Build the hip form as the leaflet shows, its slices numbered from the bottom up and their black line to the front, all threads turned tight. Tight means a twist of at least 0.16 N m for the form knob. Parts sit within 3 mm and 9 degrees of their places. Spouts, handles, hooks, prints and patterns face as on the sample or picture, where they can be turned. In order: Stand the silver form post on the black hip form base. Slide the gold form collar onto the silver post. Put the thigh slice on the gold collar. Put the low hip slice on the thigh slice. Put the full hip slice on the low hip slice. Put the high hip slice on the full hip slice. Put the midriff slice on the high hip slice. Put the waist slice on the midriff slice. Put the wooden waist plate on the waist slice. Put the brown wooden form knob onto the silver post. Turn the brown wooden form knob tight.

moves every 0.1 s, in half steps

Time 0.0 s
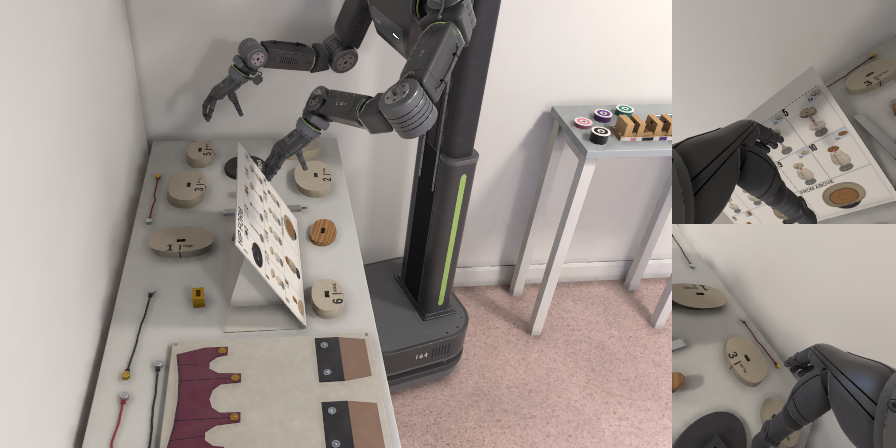C537 R428729681500600500406500465081t513490603i518589604m503590605r489590602l476588586e512698729 L478722598500600500594500535081t513510603i518411604m503410605r489410602l476412586e544651550

R502498501 L502498501
B501504500
B505513500
B511526500
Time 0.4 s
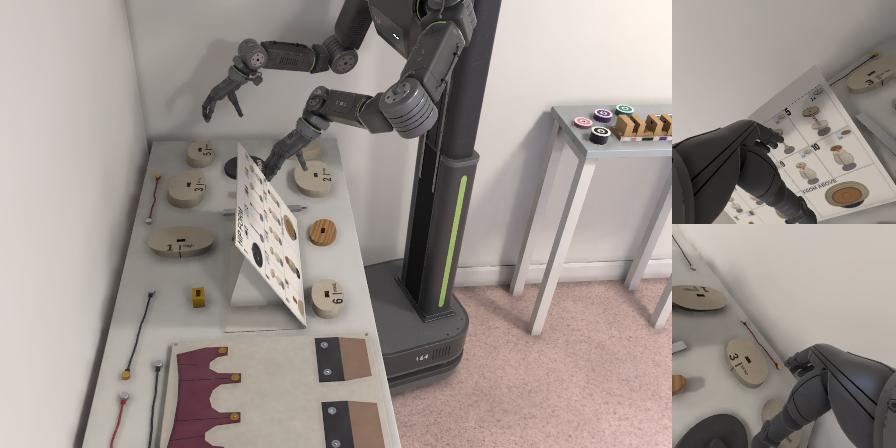C537 R428729678500600499406500465081t513490603i518589604m503590605r489590602l476588586e512698726 L478721596500600499594500535081t513510603i518411604m503410605r489410602l476412586e544651547

B516538501
B519548501
B522554501
B523558501
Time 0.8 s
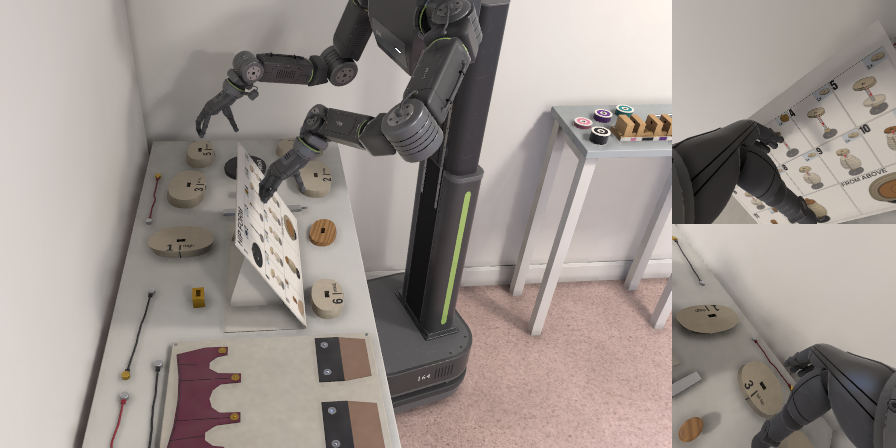C537 R427729654500600500406500465081t513490603i518589604m503590605r489590602l476588586e511698706 L477722571500600500594500535081t513510603i518411604m503410605r489410602l476412586e543651527

B523558501
B522555501
B520548501
B516539501
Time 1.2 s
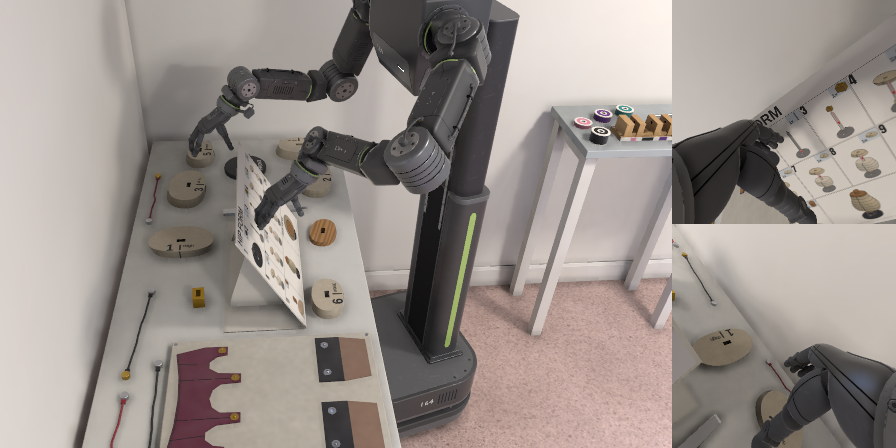C537 R426729629500600501406500465081t513490603i518589604m503590605r489590602l476588586e510698681 L477722547500600500593500536081t513510603i518411604m503410605r489410602l476412586e543651502

B511528500
B506515500
hold
hold
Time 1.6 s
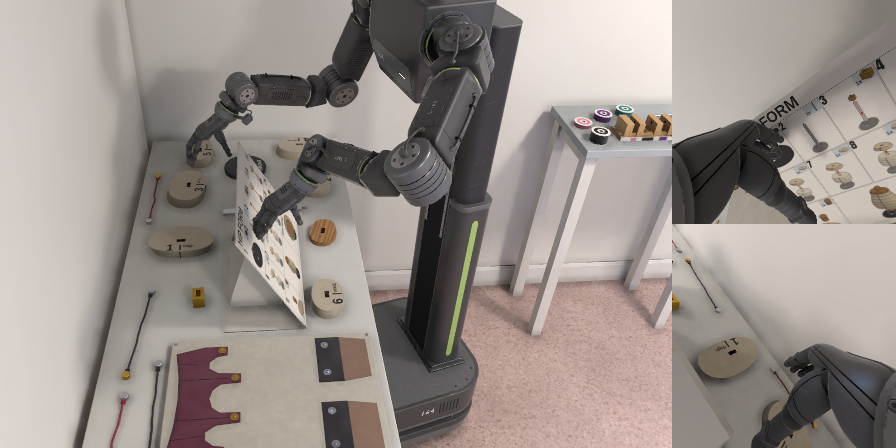C537 R426729624500600500407500465081t513490603i518589604m503590605r489590602l476588586e510698673 L477722541500600500593500536081t513510603i518411604m503410605r489410602l476412586e543652493

hold
hold
hold
hold
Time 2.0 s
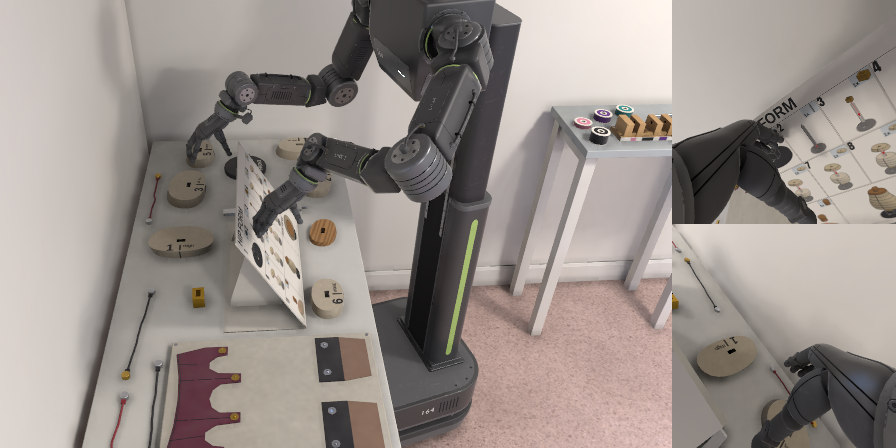C537 R426729624500600500407500465081t513490603i518589604m503590605r489590602l476588586e510698672 L477722541500600500593500536081t513510603i518411604m503410605r489410602l476412586e543651493

hold
hold
hold
R502470501500490500500t500505501i500495501m500494500r500495500l500496502
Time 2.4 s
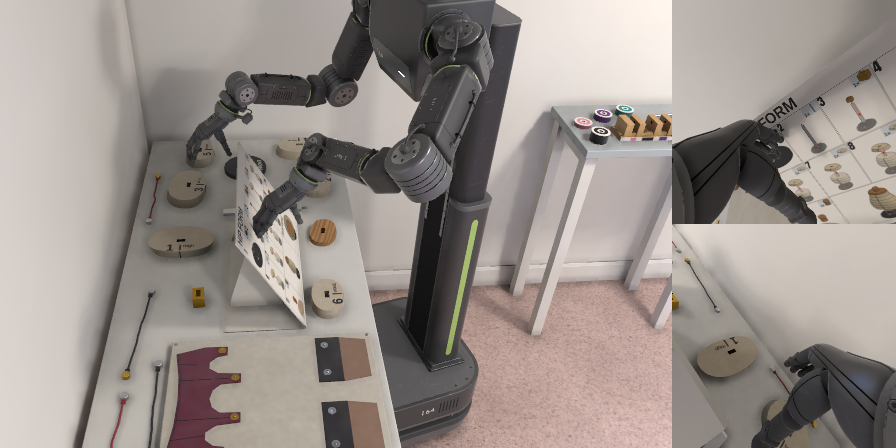C537 R426729624500600500407500464081t513490603i518589604m503589605r489590602l476588586e510698672 L477722542500600500593500536081t513510603i518411604m503410605r489410602l476412586e543651493

R504440498500480500500t500511501i500489501m500489500r500489500l500492504
R510408499498468499500t500511501i500487501m500488500r500488500l500492504e457474544
R520392502498458499500t500512500i500489500m500488500r500488500l500494503e440454576
R539396512498452499500t500511500i500489500m500488500r500488500l501493503e444440604
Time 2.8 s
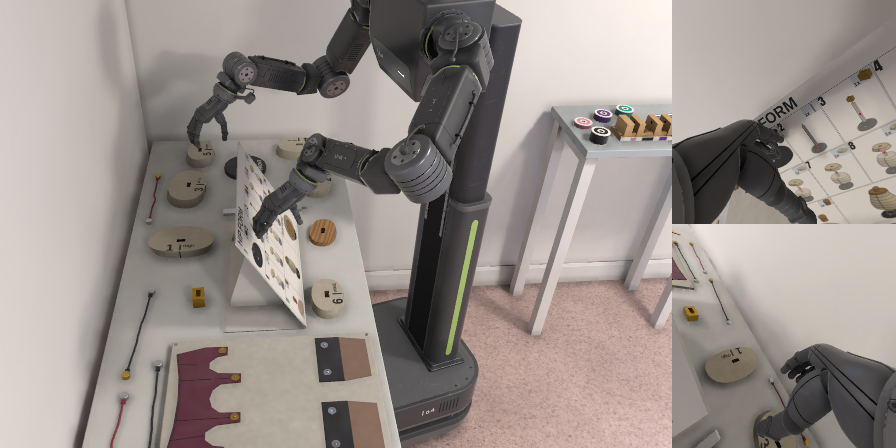C537 R428714623500600500415500448058t513503605i518574606m503575605r490575602l476579590e504694679 L477722541500600500593500536081t513510603i518411604m503410605r489410602l476412586e543651493

R563414520499450497500t500512500i500489500m500488500r500488500l501490502e458430620
R590444529499450497500t500502500i500500499m500498500r500494500e485418636
R609470536498450496500t500511499i500496499m500498499r500495500l500492500e504408643
R615496537499450495500t500501500i500497500m500497500r500498500l500501499e525414628
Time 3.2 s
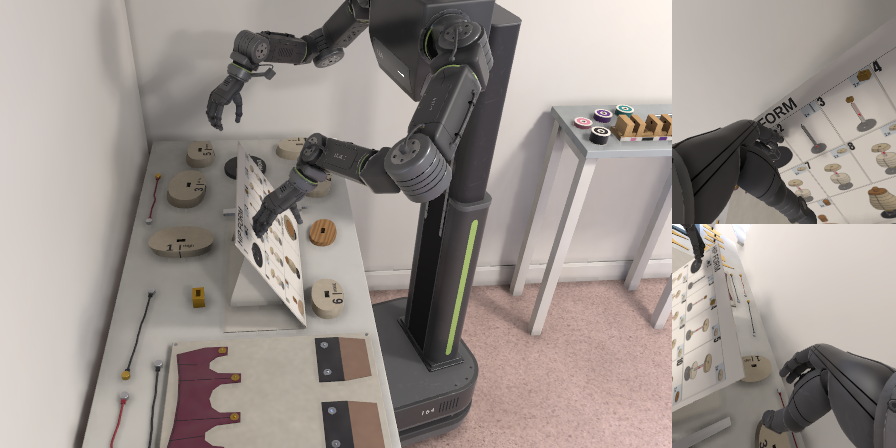C537 R442705628500600500433500426042t513513604i518568605m503568605r490566602l477568592e501682700 L477722542500600500593500536081t513510603i518411604m503410605r489410602l476412586e543651493

R609518536499452495500t500504500i500495500m500495500r500497500l500497500
R587538530499456495500t500501500i500496500m500495500r500498500l500497500
R565558521498458496500t501512498i500495499m500498499
R541572513498462496500t500501500i500499500m500499500l500499500
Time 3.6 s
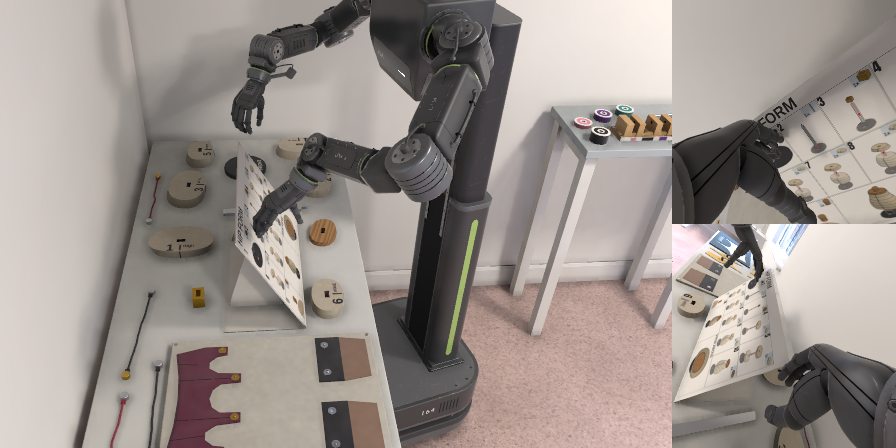C537 R455712633503600499454501411030t513519604i518561605m503563605r490564602l477565592e507672714 L477722542500600500593500536081t513510603i518411604m503410605r489410602l476412586e543651493

R525582508499464497500t500508499i500496500m500497500l500499500
R513588506499466497500t499496501i500501501m500500501
R508590502498468499500
R504592500498468499500m500501500
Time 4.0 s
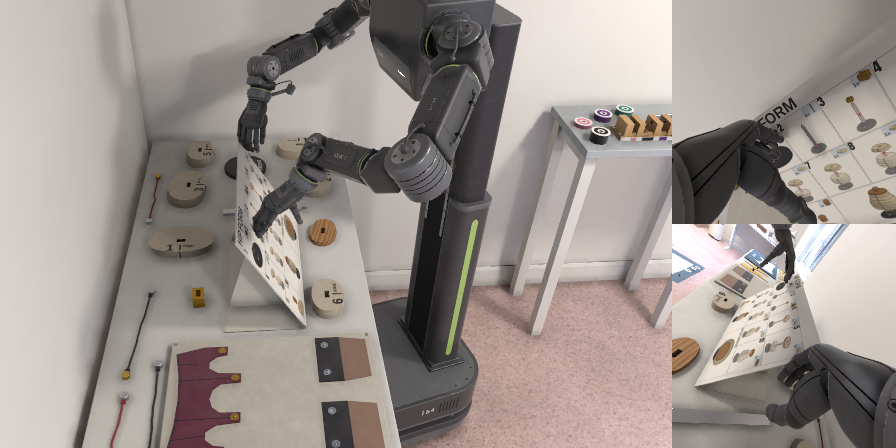C537 R458727634504600499472501404032t512518604i518562605m503563605r490564602l477565592e507673713 L477722542500600500593500536081t513510603i518411604m503410605r489410602l476412586e543651493

R503592499500468500500i500501500
R502592501500468500500
R503592499500468500500
R503592499500470500500
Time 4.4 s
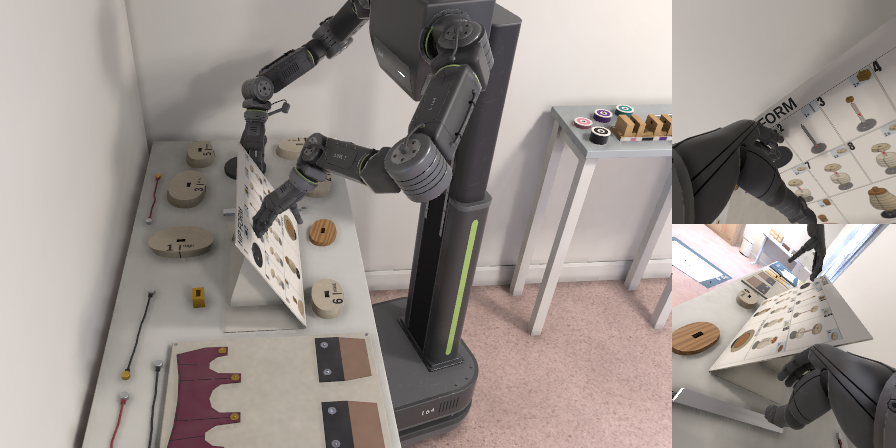C537 R458742634505600500490500400033t512517605i518562605m503563605r490564602l477565592e506678708 L477722542500600500593500536081t513510603i518411604m503410605r489410602l476412586e543651493

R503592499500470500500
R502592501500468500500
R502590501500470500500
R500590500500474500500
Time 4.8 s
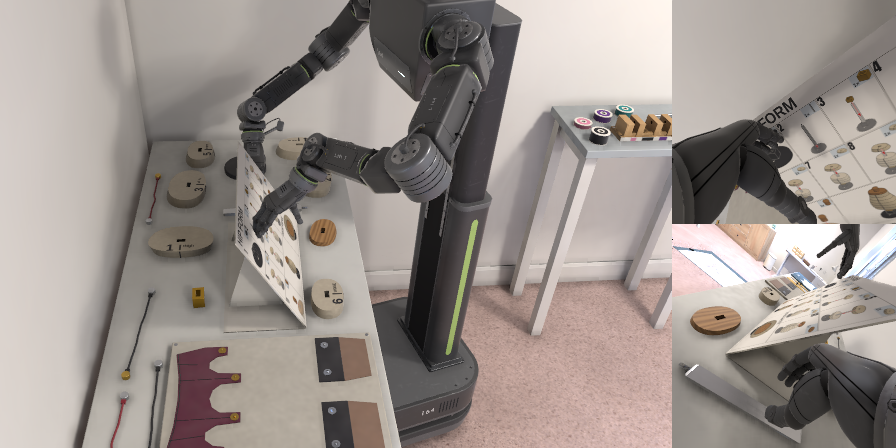C537 R458758634506600501508500400033t512517605i518562605m503563605r490564602l477565592e504684700 L477722542500600500593500536081t513510603i518411604m503410605r489410602l476412586e543651493

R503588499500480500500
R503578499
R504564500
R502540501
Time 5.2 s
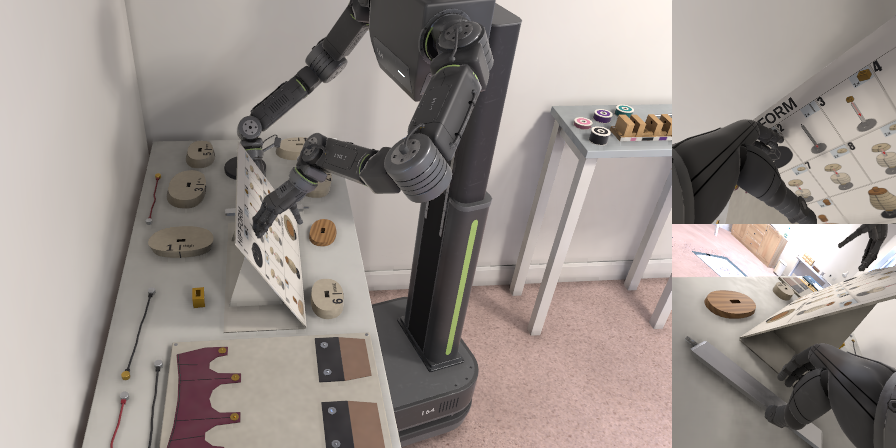C537 R458771633506600501514500401033t512517605i518562605m503563605r490564602l477565592e502688690 L477722542500600500593500536081t513510603i518411604m503410605r489410602l476412586e543651493

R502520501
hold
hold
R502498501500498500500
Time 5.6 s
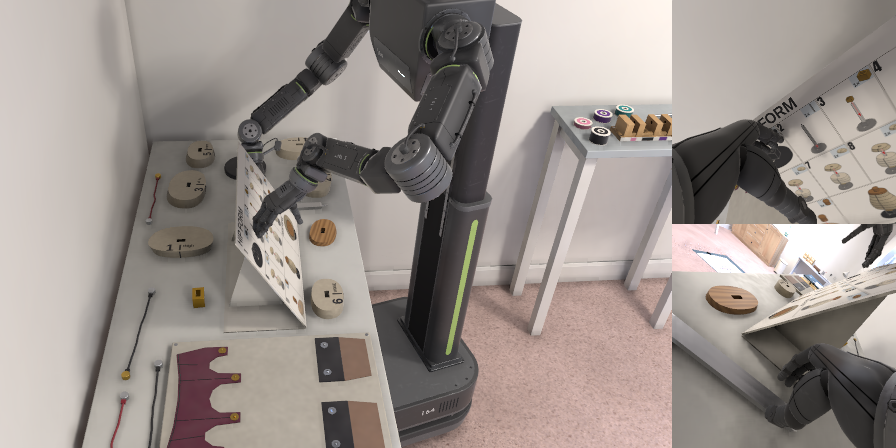C537 R458772633506600501514500401033t512517605i518562605m503563605r490564602l477565592e502689689 L477722542500600500593500536081t513510603i518411604m503410605r489410602l476412586e543651493

hold
hold
hold
R502476501r500499500
R510456503
